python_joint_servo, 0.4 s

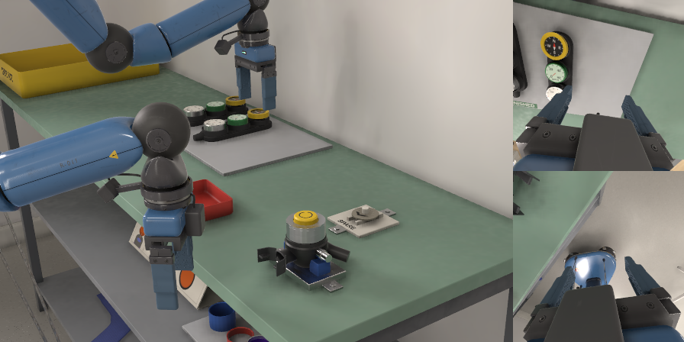R joints -8 7 99 0 -106 8, 475 -161 45, 0 0 -100, 0 -100 0, 94. L joints 33 28 80 0 -109 5, 517 496 116, 0 1 -100, 61 -79 0, 94. Torso joints 788. Base. Camera 709 -1014 564, -12 92 -38, 99 11 -4
right.servo_j([-0.138, 0.128, 1.721, -0.001, -1.849, 0.138])
right.gripper.move(0.094)
left.servo_j([0.570, 0.497, 1.405, -0.003, -1.894, 0.086])
left.gripper.move(0.094)
torso.move(0.788)
base.move(0.000, 0.000, 0.000)

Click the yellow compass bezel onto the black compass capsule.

left.servo_j([0.457, 0.429, 1.512, 0.000, -1.939, 0.199])
